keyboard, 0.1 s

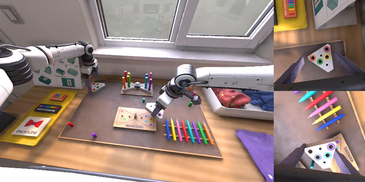R 126 441 273, -13 98 13, -71 0 -70, 95. L -318 453 500, -17 99 1, 9 0 100, 112. Base. Camera 528, 0 73 68, 100 0 0

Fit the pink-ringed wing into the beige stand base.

R> a10 f1 s4 q3 x12
